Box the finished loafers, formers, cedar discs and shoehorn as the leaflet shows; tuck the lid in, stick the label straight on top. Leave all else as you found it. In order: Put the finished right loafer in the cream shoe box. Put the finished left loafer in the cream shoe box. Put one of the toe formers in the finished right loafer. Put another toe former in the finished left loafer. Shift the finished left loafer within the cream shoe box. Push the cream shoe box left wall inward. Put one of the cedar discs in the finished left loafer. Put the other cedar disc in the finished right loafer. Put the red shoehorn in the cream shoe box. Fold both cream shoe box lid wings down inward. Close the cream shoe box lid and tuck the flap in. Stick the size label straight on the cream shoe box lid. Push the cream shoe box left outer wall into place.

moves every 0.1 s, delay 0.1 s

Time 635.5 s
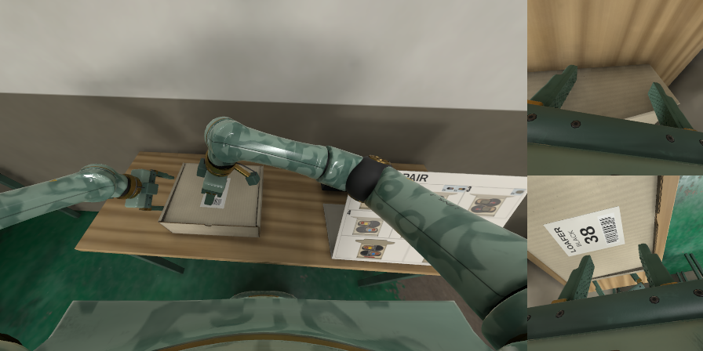C553 R461607317462593502494500400060e550572301 L416636330531587538504459591096e365555254 E500553

R531461495 L514500500
R538468495499499500500 L518500499500501500500
R543473496 L523499498
R546476497e541486498 L528499498
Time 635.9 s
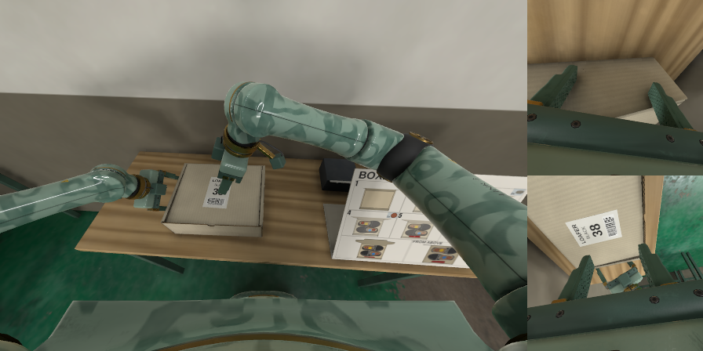C553 R476590315462592502495500400060e563561306 L423637330531588537504459591096e366557256 E500553

R548476496e542486495 L532499498
R548476496e543484493 L532499498
R547477496e542483491 L531500498
R546477497e541483488 L531500499
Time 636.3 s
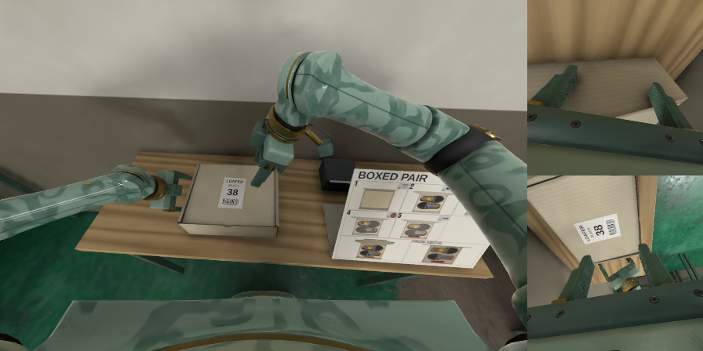C553 R496580314462592502495500400060e582555304 L435637329530588538504459591096e369562260 E500553

R546477496e540483484 L532499498
R543478496e535484483 L531498498
R534483497 L531499498
R524488498 L530500498
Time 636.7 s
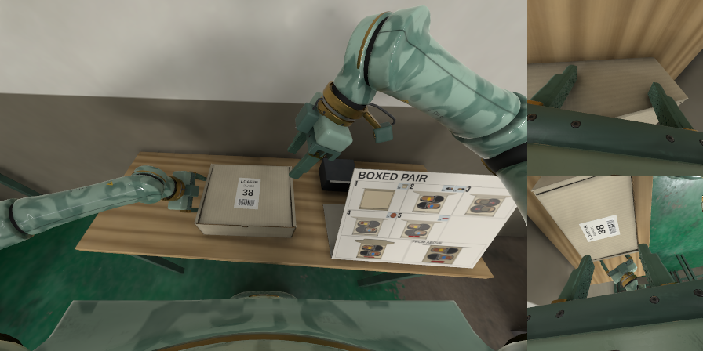C553 R515571312462593502495500400060e600548297 L447637329530588538504459591096e374567266 E500553

R513493499 L527500499
L520498499
L505492499
L490486500500500499474
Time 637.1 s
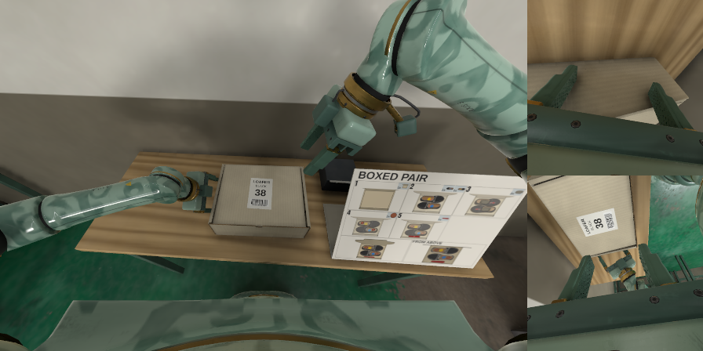C553 R520568312462593502495500400060e605546294 L457636328530588538505459591096e379572271 E500553

L480478501
L478470500
L480464500
L482462501
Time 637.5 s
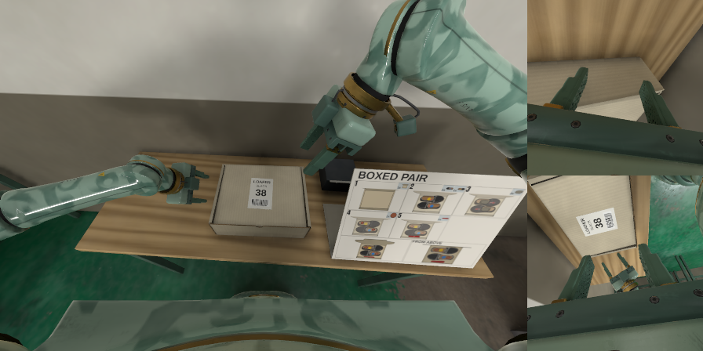C553 R520568312463593501495500400060e605546294 L448625329531587538504459591070e374565268 E500553

L482462501
L483464500
L487471500
L492481500
